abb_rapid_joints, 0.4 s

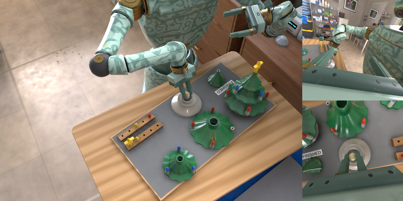R joints 94 46 -85 131 -151 101 38, 484 -140 87, 38 11 -92, 27 -96 -1, 21. L joints 53 29 -11 124 -89 98 -58, 383 82 308, -29 -94 -16, -96 29 3, 110. Torso joints 196. Base. Camera 1138 -502 1115, -54 17 -82, 36 93 -5
T_ROB_R: MoveAbsJ [93.9,46.2,-85.0,130.9,-150.6,101.0,38.3], vmax, fine, tool0;
T_ROB_R: g_MoveTo 20.7;
T_ROB_L: MoveAbsJ [52.9,29.2,-11.2,124.2,-88.7,97.8,-58.1], vmax, fine, tool0;
T_ROB_L: g_MoveTo 110.0;
Set_torso [196.3];
Set_base [0.0,0.0,0.0];

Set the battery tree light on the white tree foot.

T_ROB_R: MoveAbsJ [93.2,46.2,-85.3,130.7,-151.3,100.5,38.5], vmax, fine, tool0;
T_ROB_R: g_MoveTo 15.0;
